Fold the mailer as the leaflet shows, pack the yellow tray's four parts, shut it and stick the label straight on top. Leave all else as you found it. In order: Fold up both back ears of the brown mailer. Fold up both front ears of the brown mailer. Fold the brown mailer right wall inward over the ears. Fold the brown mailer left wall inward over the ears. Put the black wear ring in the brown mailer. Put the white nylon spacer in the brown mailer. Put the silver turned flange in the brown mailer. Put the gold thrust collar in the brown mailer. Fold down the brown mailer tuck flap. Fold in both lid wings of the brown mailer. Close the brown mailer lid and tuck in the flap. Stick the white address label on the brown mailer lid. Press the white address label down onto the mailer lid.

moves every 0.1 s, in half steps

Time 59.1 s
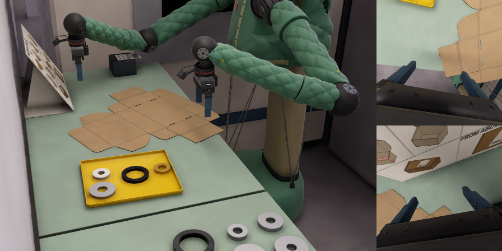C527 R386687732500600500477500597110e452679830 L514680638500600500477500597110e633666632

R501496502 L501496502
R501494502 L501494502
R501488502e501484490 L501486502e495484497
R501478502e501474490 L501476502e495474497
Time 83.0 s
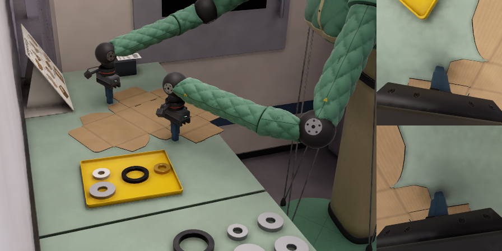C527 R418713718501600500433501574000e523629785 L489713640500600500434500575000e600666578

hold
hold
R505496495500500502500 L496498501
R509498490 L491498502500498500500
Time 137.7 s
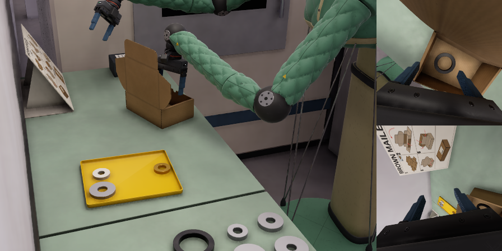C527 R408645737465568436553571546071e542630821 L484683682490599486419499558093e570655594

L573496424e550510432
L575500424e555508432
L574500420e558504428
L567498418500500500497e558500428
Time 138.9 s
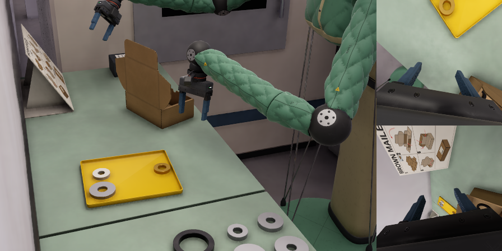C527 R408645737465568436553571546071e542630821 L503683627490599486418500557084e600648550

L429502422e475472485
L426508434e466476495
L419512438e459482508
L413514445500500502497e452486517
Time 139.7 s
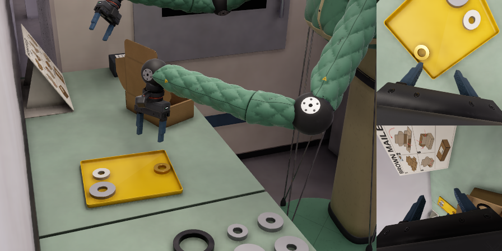C527 R408645737465568436553571546071e542630821 L466690601491599486418500557078e586640552

L414516451e437482537
L412516448e433480543
L414516449e430478548
L412516448e424474553
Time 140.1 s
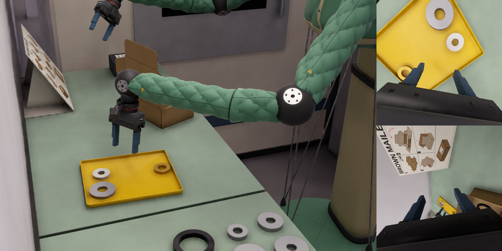C527 R408645737465568436553571546071e542630822 L447694589491599486418500557072e574635558

L414516451e421470558
L419514452
L450506469
hold
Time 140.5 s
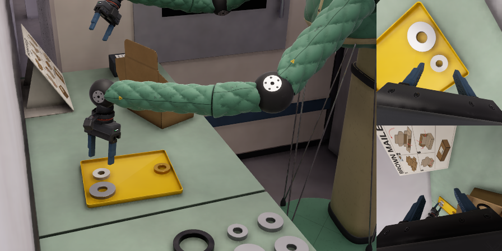C527 R408645737465568436553571546071e542630822 L431698580491599486418500557072e562630566

L502496499
hold
L500502500
L493528496500498500500
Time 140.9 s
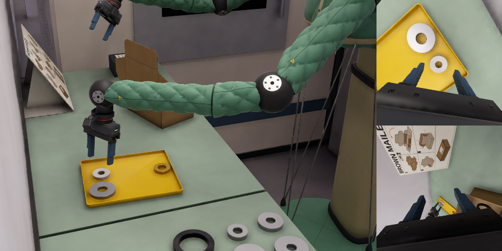C527 R408644737465568436553571546071e543630822 L431698580490598486418500557072e562630566

L488554491
L493556494
L499542496
L502524499
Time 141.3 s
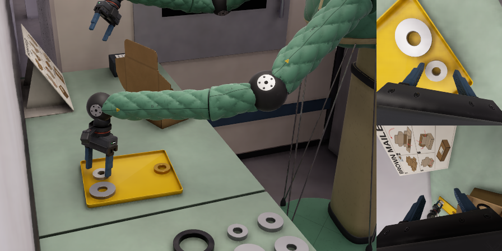C527 R408645737465568436553571546071e542630822 L429709579491599486417500556072e560632572

L505514497
L504506499
hold
hold
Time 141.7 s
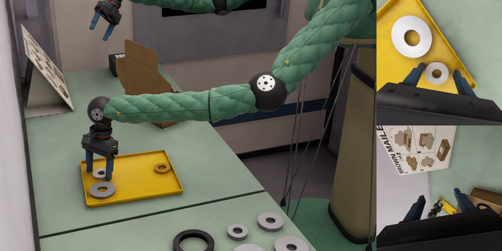C527 R408644737465568436553571546071e543630822 L429711579490598486417500556072e559633572

L502498499500500500474
hold
hold
hold
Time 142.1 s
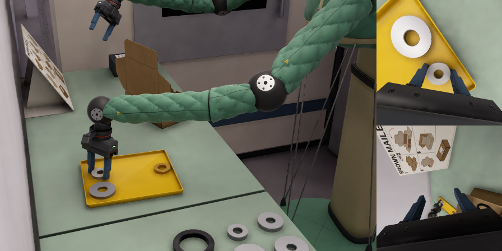C527 R408645737465568436553571546071e542630822 L429711579490599486417500556055e559633572

hold
hold
L508470502
L515444506
L529432514e508490475
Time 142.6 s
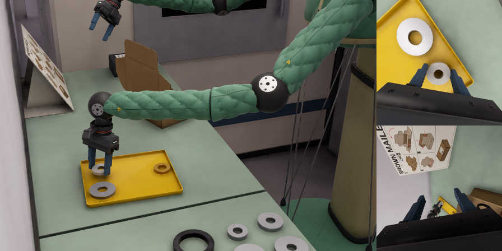C527 R408645737465568436553571546071e542630822 L430706579490598485417500556055e561632569

L549438525
L568446534
L581456546
L588468550
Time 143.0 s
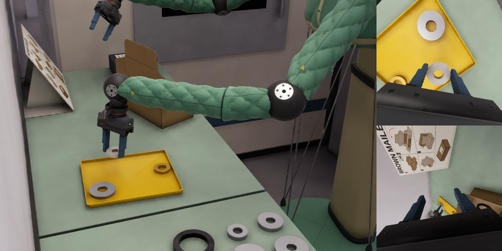C527 R408644737465568436553571546071e543630822 L443694587490598485417500556055e571635559

L592476551e543520476
L596480552e543518478
L594482553e541518484
L594482553
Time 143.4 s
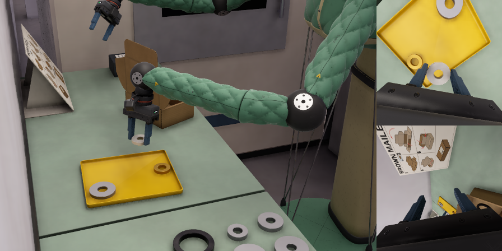C527 R408644737465568436553571546071e542630822 L463690598490598485417500556055e584639552

L594482551500502498500
L596484554
L594484553
L593484555e530516495
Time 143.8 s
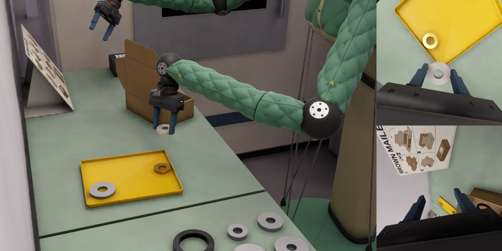C527 R408644737465568436553571546071e542630821 L483686610490598485418500557055e594643549

L589484556e525516500
L584488565e518522511
L578494574e511526521
L570498580e503528530
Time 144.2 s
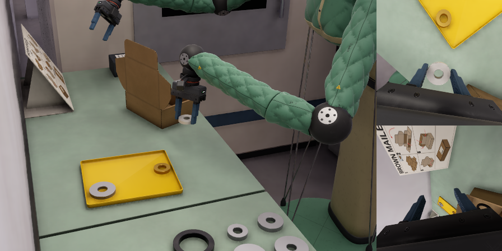C527 R408644737465568436553571546071e542630821 L500684624490598486418500557055e600647549

L563498584
L547498589
L529498594
L503498594e453526570
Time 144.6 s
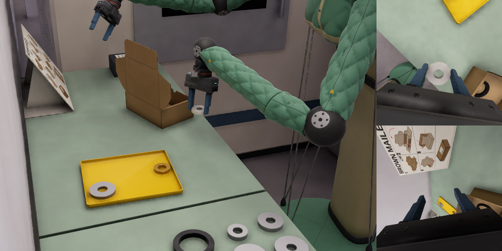C527 R408644737465568436553571546071e542630821 L510684643490598486418500557055e598654559

L480498594e441520578
L459498588e433512582
L447498585e431506583
L435498576
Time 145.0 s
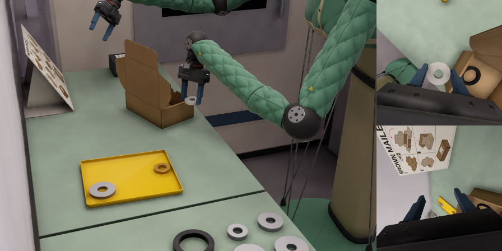C527 R408645737465568436553571546071e542630821 L501685663491598485418501557055e585657576

L426498572501502502500
L422498571
L420496568
L423498567e430476581
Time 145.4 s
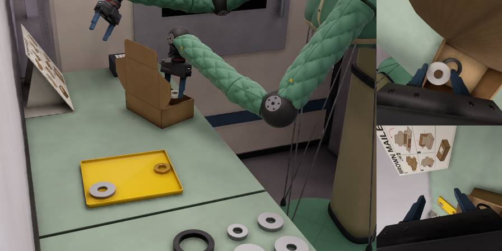C527 R408645737465568436553571546071e542630821 L484685679490598486418500557055e571656593

L423498567e432470580
L421500566e434468586
L425502567e440468590
L428510570e445468593
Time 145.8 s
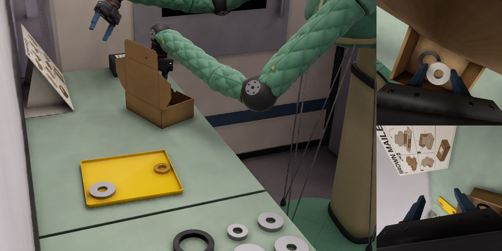C527 R408645737465568436553571546071e542630821 L467686693491598485418501557055e558650609

L436518566e454468591
L460514541
hold
hold
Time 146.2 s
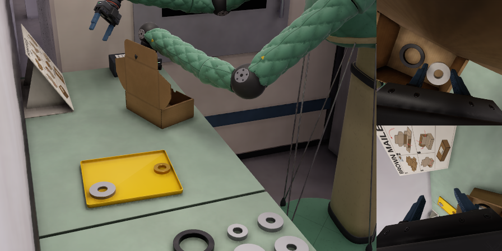C527 R408645737465568436553571546071e542630821 L458689703490598486418500558055e553646620

hold
hold
hold
L500532500
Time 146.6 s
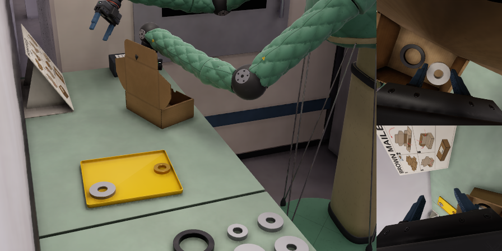C527 R408644737465568436553571546071e542630821 L458689702490598486418500558055e553646620

L500566500
L502582499
L503576497e505508522
L505560497
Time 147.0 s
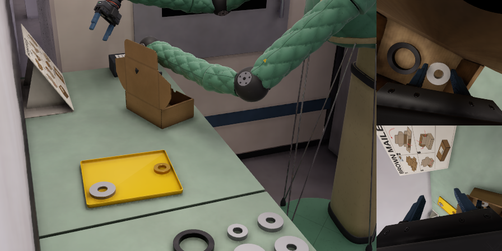C527 R408645737465568436553571546071e542630821 L458705703490598486418500558055e556649623

L503536497
L502518499
L502508499500500500510
L502502499500500500507
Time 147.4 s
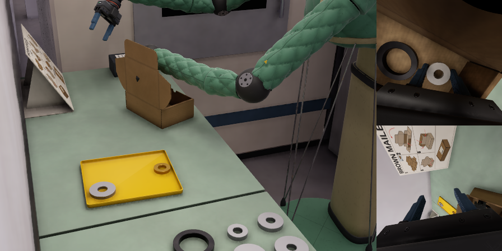C527 R408644737465568436553571546071e542630821 L458711703490598486418500558055e557651624

hold
hold
hold
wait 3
L502494499
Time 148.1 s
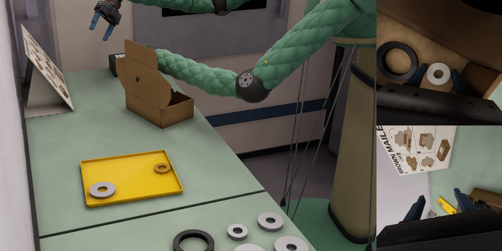C527 R408645737465568436553571546071e542630821 L458711702490598486418500558062e557651624

hold
hold
hold
L502452499
L502408499
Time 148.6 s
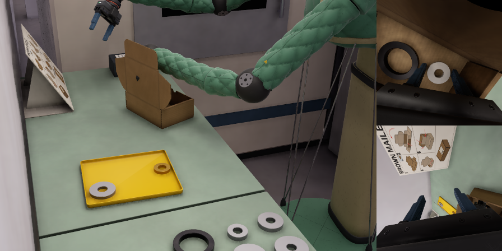C527 R408645737465568436553571546071e542630821 L458708702490598486418500558062e557650623

L503390497e473472493
L508398492e473472491
L522416479e487484480
L540440467500500500503e504498468
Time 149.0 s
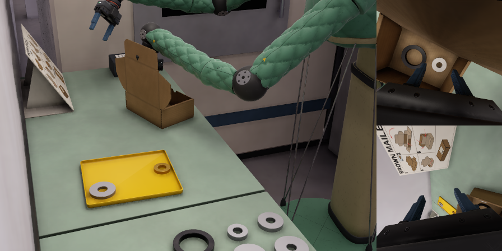C527 R408645737465568436553571546071e542630821 L460687701489598486418499558062e554647617

L559470447e523514450
L572486436500500500505e537524437
L580496430e546526433
L582498428e550524432
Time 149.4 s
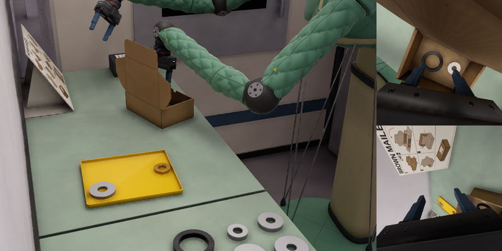C527 R408645737465568436553571546071e542630821 L474683688489598486418499558067e563652602

L582500428e550520432
L581502428499498498504e553518431
L581500428e555514432
L583500424e560512429
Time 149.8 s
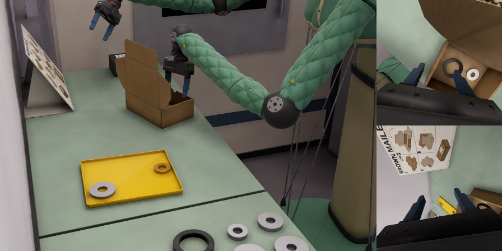C527 R408644737465568436553571546071e542630821 L491683673489598486418499557071e576656586

L580500421e562508427
L574500422500500498504e560502429
L563500415e558494426
L546500409e554486427
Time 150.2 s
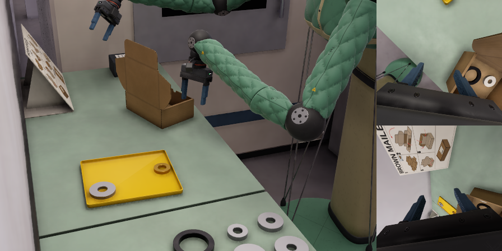C527 R408644737465568436553571546071e542630821 L506683656490598486418499557075e591657569

L527500402e547478430
L507498403500500500504e535474435
L482498409e517472449
L461498411e504470462
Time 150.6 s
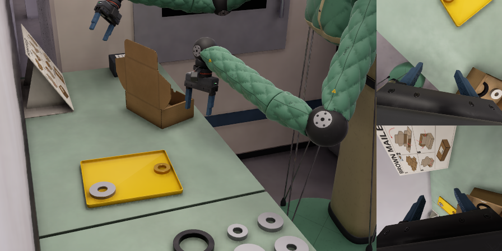C527 R408645737465568436553571546071e542630821 L508683636490599486418499557079e600651554

L446498412e493468471
L441500415500498500504e486470476
L433502415
L432506420
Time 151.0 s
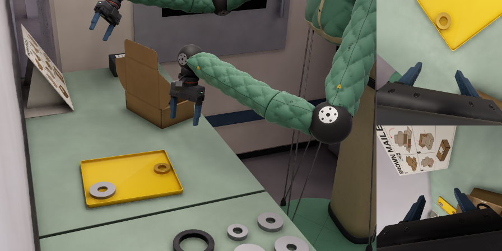C527 R408645737465568436553571546071e542630821 L495684618490599486418500557083e599645547

L431510424
L427512423500500502504
L426514425
L428516426500500500505e459480508
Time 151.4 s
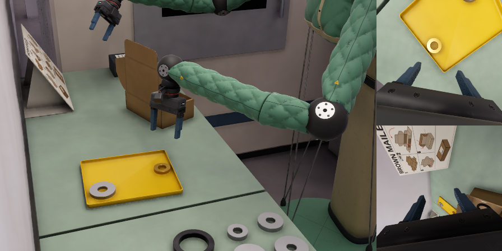C527 R408645737465568436553571546071e542630821 L479687601490599486417500556087e595641546

L426514425e454478511
L426514425500500502504
L430514428
L426514427
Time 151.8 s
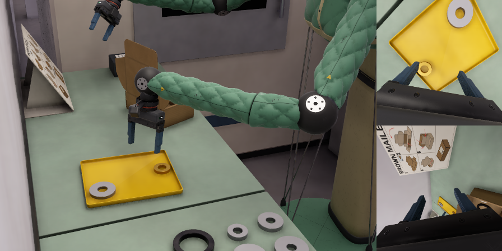C527 R408645737465568436553571546071e542630821 L463691585491599486417500556096e587637547

L427512430
L426514427
L430514428e433474534
L426514427e425470541
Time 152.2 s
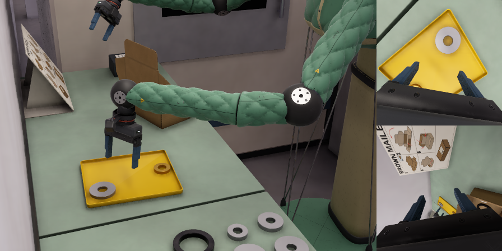C527 R408645737465568436553571546071e542630822 L447695570491599487417500556096e577632551

L426512427e421468550
L431512433e420468556
L459506458
L491500487
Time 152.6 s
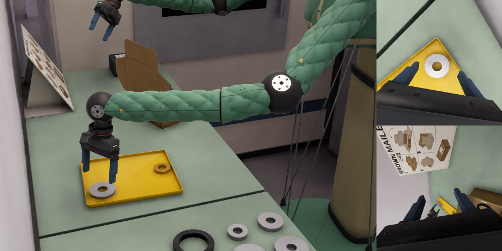C527 R408645737465568436553571546071e542630822 L433698556491599487417500556096e566627558

hold
hold
hold
L500498500
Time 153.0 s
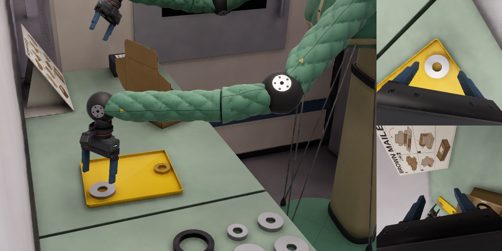C527 R408644737465568436553571546071e543630822 L434697556490599486417500556096e566627557

L503514503
L513542505
L517556506
L512548503
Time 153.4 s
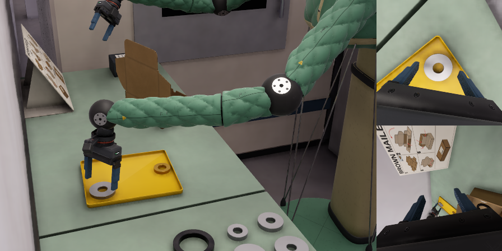C527 R408645737465568436553571546071e542630822 L435705557490599486417500556096e567630559

L504534501
L502522499
L502510499
L504502499
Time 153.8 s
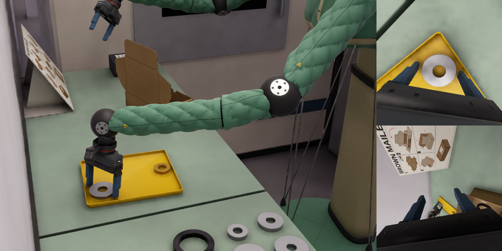C527 R408645737465568436553571546071e542630822 L435711557490599486417500556096e566631561

hold
L502498499500498500474
hold
L502496500500500500500
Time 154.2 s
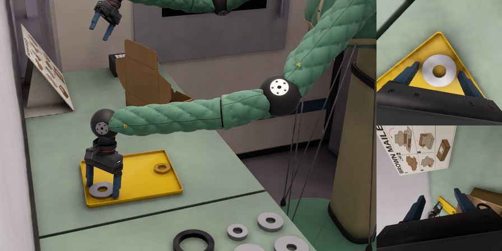C527 R408644737465568436553571546071e542630822 L435711557490599486417500556085e566631562

L502496500
hold
hold
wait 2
L506470501
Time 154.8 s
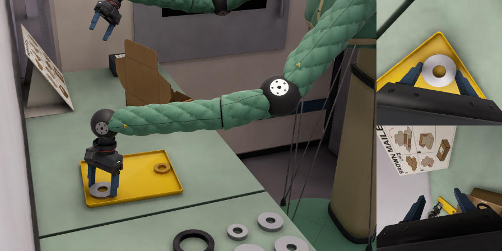C527 R408645737465568436553571546071e542630822 L435711557490599486417500556079e566631562

L513444507
L526432521e507488481
L540438535
L555446549
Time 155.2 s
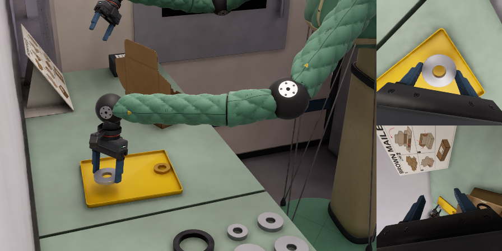C527 R408644737465568436553571546071e543630822 L440699562490598485417500556079e572630554

L565458562
L571468568
L575476571
L574482573e529518493
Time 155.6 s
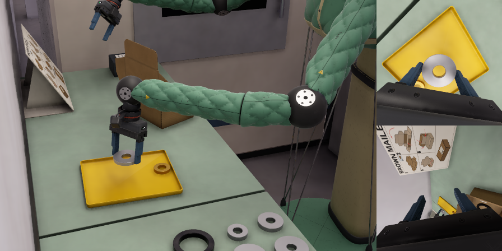C527 R408644737465568436553571546071e542630822 L454692576490598485417500556079e583635549

L576484575e526516494
L578484574
L578484574
L578486574
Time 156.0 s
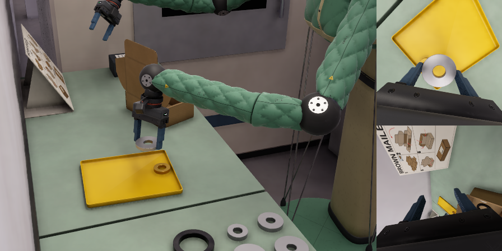C527 R408644737465568436553571546071e542630822 L470689592490598486417500556079e591638546

L577486571500502500500
L576484573e515518506
L576484573e512518509
L576486575e511520515
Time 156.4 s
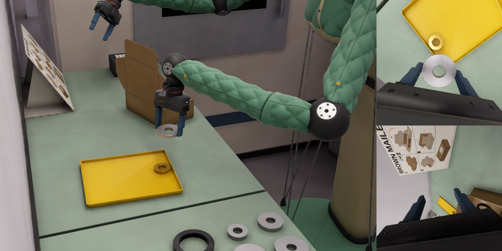C527 R408645737465568436553571546071e542630821 L486686608489598485418499557079e597642546

L576488575
L573490579
L568494580
L563498582
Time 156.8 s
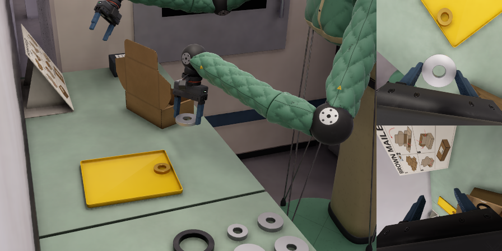C527 R408644737465568436553571546071e542630821 L501684625489598486418500557079e601648549

L561498586e490530539
L545498588e479528548
L525498589e466528559
L499496593e452526572
